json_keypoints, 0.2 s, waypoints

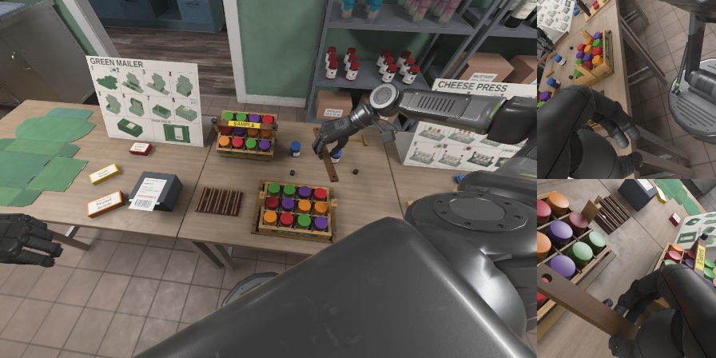R 359 -400 956, 5 3 -100, 41 91 5, 18, tips 15 29 124, 25 61 126, 7 62 125, -10 42 56, -22 42 51. L 333 319 1048, 0 0 -100, 33 94 0, 10, tips 15 -34 125, 24 -60 125, 6 -59 125, -10 -40 66, -21 -39 59. Base. Head -27 56. Camera 54 -33 1459, 50 -25 -83, -45 -89 0
{"right": {"points": [352.5, -404.0, 1075.3, 351.4, -417.2, 954.6, 366.7, -382.9, 956.6], "thumb": [15.1, 29.2, 124.4], "index": [24.7, 61.3, 125.6], "middle": [6.6, 62.3, 125.2], "ring": [-10.5, 42.2, 55.9], "little": [-22.0, 41.7, 51.3]}, "left": {"points": [333.0, 319.1, 1167.8, 338.3, 333.2, 1047.8, 328.2, 304.6, 1047.8], "thumb": [15.0, -33.8, 124.6], "index": [24.0, -59.5, 125.0], "middle": [6.1, -59.0, 125.3], "ring": [-9.9, -40.4, 65.9], "little": [-21.5, -39.2, 59.4]}, "base": [0.0, 0.0, 0.000], "head": [-0.472, 0.977]}

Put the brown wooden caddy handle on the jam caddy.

{"right": {"points": [335.6, -378.4, 1075.6, 339.6, -383.5, 955.2, 342.4, -360.8, 956.5], "thumb": [17.2, 50.8, 117.2], "index": [22.2, 50.2, 121.7], "middle": [5.5, 54.0, 121.6], "ring": [-10.2, 42.1, 55.9], "little": [-21.6, 41.6, 51.2]}, "left": {"points": [333.4, 319.0, 1167.7, 338.6, 333.1, 1047.7, 328.5, 304.5, 1047.8], "thumb": [15.0, -34.7, 124.5], "middle": [6.1, -58.9, 125.3], "little": [-21.3, -39.2, 59.3]}, "base": [0.1, 0.0, 0.000]}
